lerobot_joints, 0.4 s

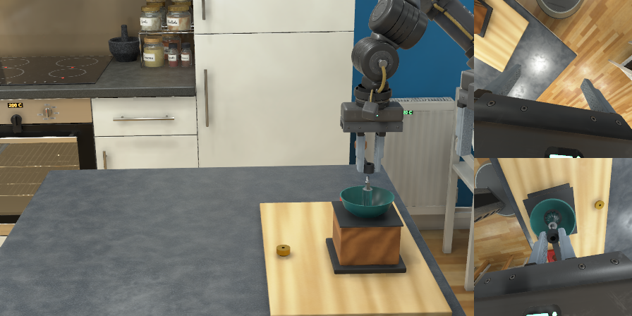R joints -27 137 39 128 -63 31 -82, 406 -342 1121, 1 0 -100, 91 -42 1, 21. L joints 159 -5 -138 94 -26 65 -162, 457 27 1259, 0 0 -100, 0 100 0, 110. Torso joints 736. Camera 1205 770 1623, -40 -85 -34, -90 43 -2
{"right_j1.pos": -27.4, "right_j2.pos": 137.0, "right_j3.pos": 39.0, "right_j4.pos": 128.1, "right_j5.pos": -63.1, "right_j6.pos": 31.0, "right_j7.pos": -82.4, "right_grip.pos": 19, "left_j1.pos": 158.6, "left_j2.pos": -5.1, "left_j3.pos": -137.7, "left_j4.pos": 93.8, "left_j5.pos": -25.6, "left_j6.pos": 64.6, "left_j7.pos": -161.9, "left_grip.pos": 100, "t1.pos": 736.2}

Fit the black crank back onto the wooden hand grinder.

{"right_j1.pos": -28.0, "right_j2.pos": 136.9, "right_j3.pos": 38.8, "right_j4.pos": 128.2, "right_j5.pos": -62.8, "right_j6.pos": 30.5, "right_j7.pos": -82.3, "right_grip.pos": 0, "left_j1.pos": 158.5, "left_j2.pos": -5.1, "left_j3.pos": -137.7, "left_j4.pos": 93.8, "left_j5.pos": -25.6, "left_j6.pos": 64.6, "left_j7.pos": -161.9, "left_grip.pos": 100, "t1.pos": 736.3}
